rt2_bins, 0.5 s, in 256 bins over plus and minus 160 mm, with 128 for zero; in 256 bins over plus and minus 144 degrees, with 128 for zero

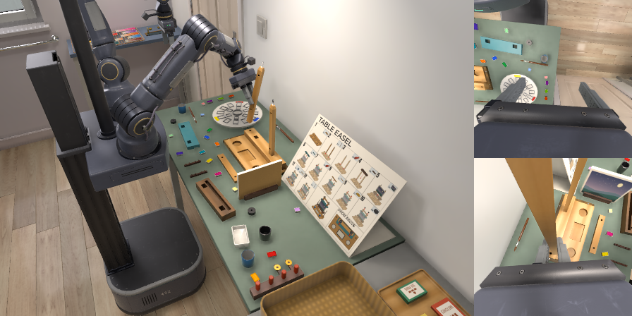R 543 -110 206, 17 -52 -84, -92 -40 6, 15. L 336 335 331, 0 0 -100, 0 100 0, 110. Base. Camera -22 -1257 911, 31 73 -62, 91 -41 -4

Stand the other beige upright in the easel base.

0 127 111 107 120 122 110 255 128 128 128 128 128 128 0 128 128 128
